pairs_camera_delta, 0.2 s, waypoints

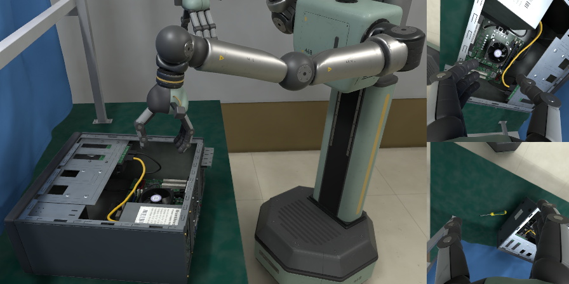R -54 -302 1106, 0 85 53, 52 45 -73, 126, tips 0 -75 145, 23 74 147, 0 74 147, -23 74 147. L -120 1 890, -16 88 45, -94 0 -35, 65, tips 0 42 145, 23 -41 147, 0 -40 147, -23 -41 147. Camera 705, 0 -85 -52

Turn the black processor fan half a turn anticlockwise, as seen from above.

done
